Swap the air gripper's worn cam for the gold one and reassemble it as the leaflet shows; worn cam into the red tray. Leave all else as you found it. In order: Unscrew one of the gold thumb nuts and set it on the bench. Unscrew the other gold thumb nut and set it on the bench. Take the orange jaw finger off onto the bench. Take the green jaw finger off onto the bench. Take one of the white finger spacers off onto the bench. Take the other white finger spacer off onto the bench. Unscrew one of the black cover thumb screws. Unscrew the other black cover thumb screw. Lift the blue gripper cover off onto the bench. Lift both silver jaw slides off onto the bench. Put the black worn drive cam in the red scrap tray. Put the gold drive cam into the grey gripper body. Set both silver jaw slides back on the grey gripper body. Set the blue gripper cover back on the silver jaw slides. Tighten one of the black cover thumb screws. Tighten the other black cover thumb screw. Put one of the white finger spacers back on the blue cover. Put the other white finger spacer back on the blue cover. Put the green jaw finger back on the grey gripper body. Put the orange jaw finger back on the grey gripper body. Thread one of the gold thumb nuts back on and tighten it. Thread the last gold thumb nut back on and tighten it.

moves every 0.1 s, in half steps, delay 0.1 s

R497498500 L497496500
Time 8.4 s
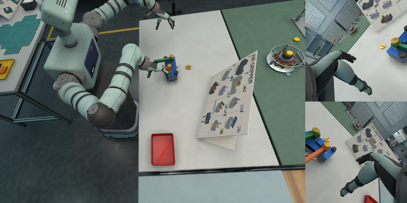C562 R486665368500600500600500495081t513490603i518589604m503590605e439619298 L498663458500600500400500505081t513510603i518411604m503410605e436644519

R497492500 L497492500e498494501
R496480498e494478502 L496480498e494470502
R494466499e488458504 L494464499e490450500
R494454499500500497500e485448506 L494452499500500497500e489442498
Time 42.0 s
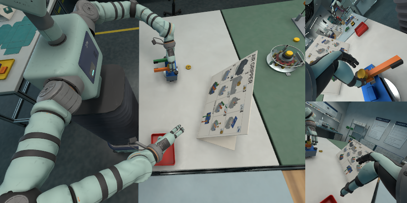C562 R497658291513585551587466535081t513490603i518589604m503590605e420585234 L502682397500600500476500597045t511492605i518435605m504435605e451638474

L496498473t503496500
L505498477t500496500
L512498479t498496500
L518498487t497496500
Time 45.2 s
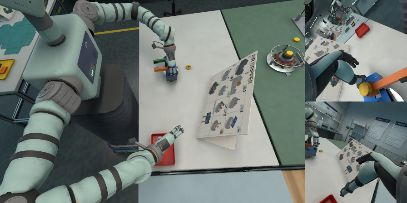C562 R497658290513585551587466535081t513490603i518589604m503590605e420585234 L504682389500600500476500597036t514483605i518435605m504435605e456639469

L509496523t499503500
L501496526t500504500
L491496526t501505500
L483498522t502506500
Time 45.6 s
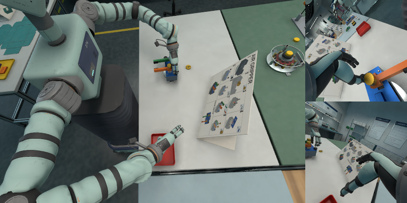C562 R497658290513585551587466535081t513490603i518589604m503590605e420585234 L507682393500600500476500597035t511483604i518435605m504435605e455638470

L477498516t503507500
L473498510t505507500
L470498499t507505500
L474496487t508501501
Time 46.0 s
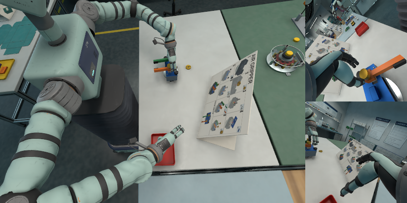C562 R497658290513585551587466535081t513490603i518589604m503590605e420585234 L504682397500600500476500597042t508489604i518435605m504435605e452637474

L482496478t507498501
L493498473t504496500
L504498475t500496500
L512498479t498496500
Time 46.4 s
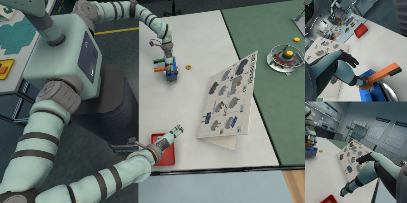C562 R496658290513585551587466535081t513490603i518589604m503590605e420585234 L500682393500600500476500597044t516491605i518435605m504435605e452638473

L518498487t497496500
L520496498t496497500
L522498507t494498500
L522498517t493500500
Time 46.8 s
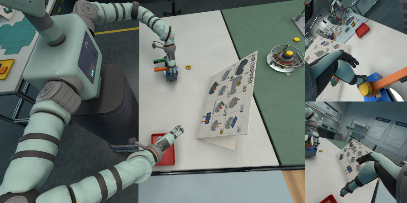C562 R497658290513585551587466535081t513490603i518589604m503590605e420585234 L504682389500600500476500597038t518485604i518435605m504435605e456639469

L521498527t493503500
L517498534t494505500
L499498537t500503500
L478498535
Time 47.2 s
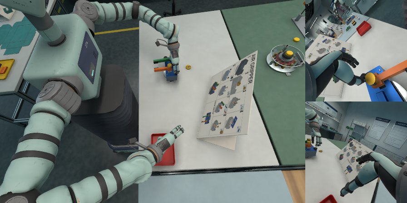C562 R497658290513585551587466535081t513490603i518589604m503590605e420585234 L509682394500600500476500597039t511486604i518435605m504435605e456638470

L465498527t502501500
L460500516500506500500
L474502509500540500500t501500500e499506496
L491500504500576500500e530504469
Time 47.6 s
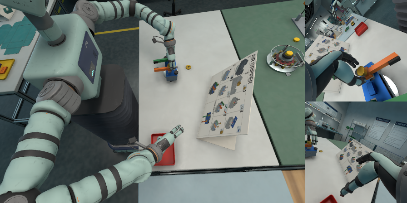C562 R497658290513585551587466535081t513490603i518589604m503590605e420585234 L502682399500600500478500597040t512487604i518435605m504435605e450637476

L500498500500590500500e548496454
L502498499501592502500
L500496500501592502500
L496496501500592500500
